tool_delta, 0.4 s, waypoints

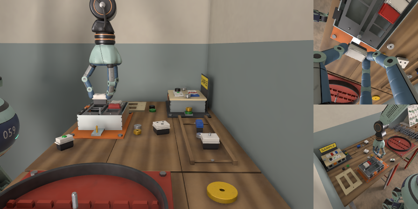R -154 147 720, -1 100 -1, 100 1 1, 27, tips 0 -46 147, 7 5 147, -7 5 147. Base. Camera 271, 0 24 97, 100 0 0

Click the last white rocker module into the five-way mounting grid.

R569525514499502501485t500513498i497492497m504491496 B500500500
